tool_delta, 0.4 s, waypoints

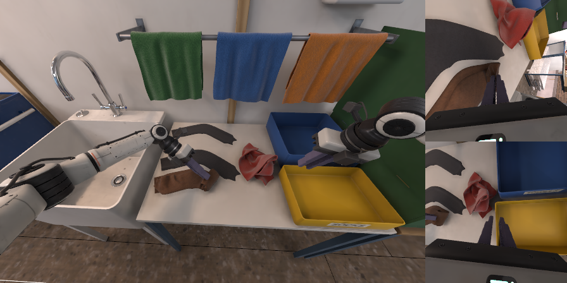R 320 399 289, -11 95 29, 96 17 -22, 18. L -29 532 322, 67 70 -26, 59 -71 -38, 4. Base. Head 0 45. Camera 1360, 0 71 71, 100 0 0

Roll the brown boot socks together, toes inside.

R500500500 L501479493483504494502 B500500500 E501500
